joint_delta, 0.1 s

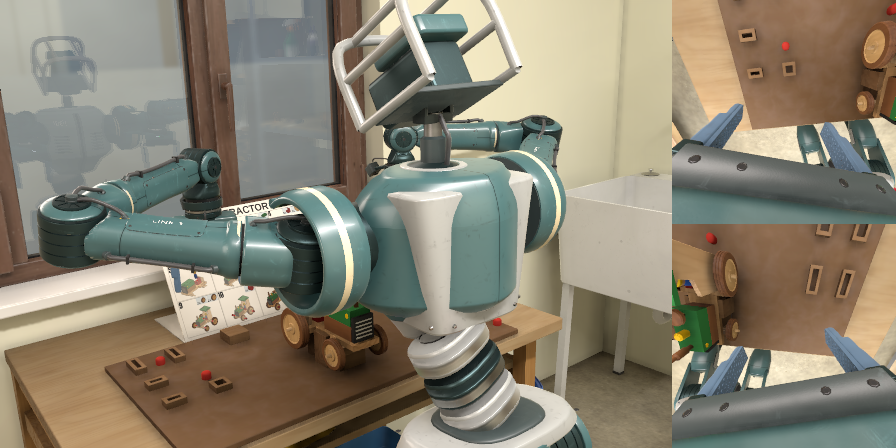R joints 114 59 -100 122 106 -93 42, 369 -228 249, 0 0 -100, 35 -94 0, 102. L joints 108 60 -93 123 104 -96 43, 367 231 248, 0 0 -100, -33 -94 0, 102. Torso joints 353. Base. Camera -709 704 640, 79 -56 -25, -58 -81 -4

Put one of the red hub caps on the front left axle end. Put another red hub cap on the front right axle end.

R499500500499500500499500 L500499500499500500500500 B500526500
